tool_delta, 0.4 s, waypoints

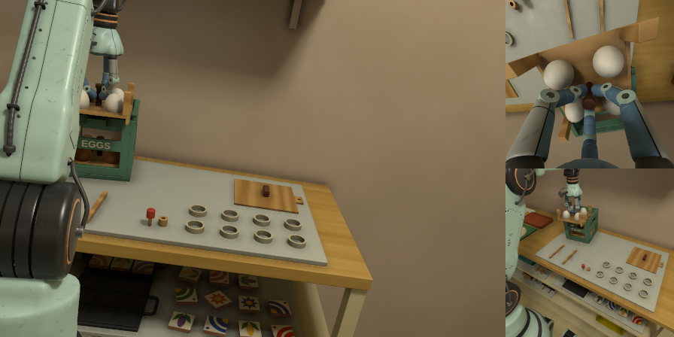R -318 258 1026, 1 100 -4, -83 3 56, 8, tips 0 -13 145, 10 6 146, -10 6 146. Base. Camera 488, 6 35 94, 98 -18 0

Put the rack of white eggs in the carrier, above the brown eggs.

R442558507498498500492t500513492i481489487m518489487 B500500500
